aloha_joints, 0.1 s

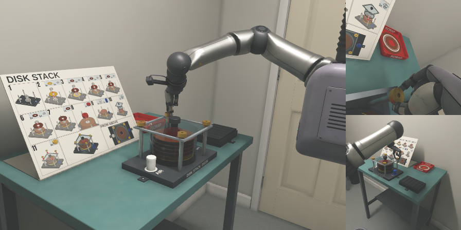R joints 116 16 62 90 84 89 -60, 546 -41 135, 0 0 -100, 63 -78 0, 9, tips 6 25 103, 13 53 105, 6 38 53, -8 35 47. Torso joints 767. Base. Camera 32 727 388, 52 -81 -27, -83 -55 5
[2.033, 0.280, 1.082, 1.567, 1.458, 1.557, -1.046, 0.11, 0.006, 0.025, 0.103, 0.013, 0.053, 0.105, 0.006, 0.038, 0.053, -0.008, 0.035, 0.047, 0.767, 0.000, 0.000, 0.000]

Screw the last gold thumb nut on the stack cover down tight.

[2.038, 0.296, 1.080, 1.591, 1.431, 1.513, -1.103, 0.00, 0.020, 0.048, 0.094, 0.017, 0.032, 0.096, 0.006, 0.038, 0.053, -0.008, 0.036, 0.047, 0.767, 0.000, 0.000, 0.000]
